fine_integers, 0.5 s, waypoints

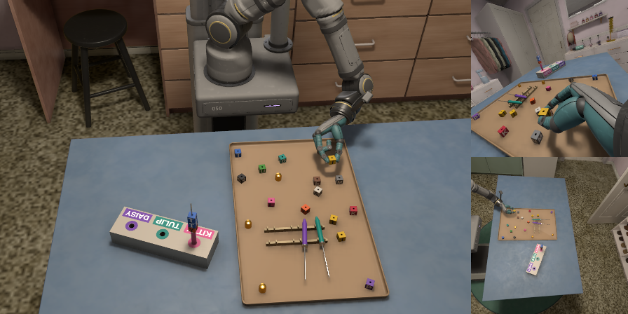R 445 220 898, 89 6 -45, 6 -100 0, 3, tips 13 28 104, 13 51 105, 5 37 56. Base. Camera 1356 -87 1852, -70 6 -71, 8 100 0
44530,22000,89824,-26461,-842,-16272,349,1280,2763,10409,1304,5065,10513,537,3679,5553,0,0,0

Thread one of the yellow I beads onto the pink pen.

51143,11151,95173,-26981,639,-16565,0,1385,4062,10007,1485,3832,10092,535,3677,5397,-1,-12,7
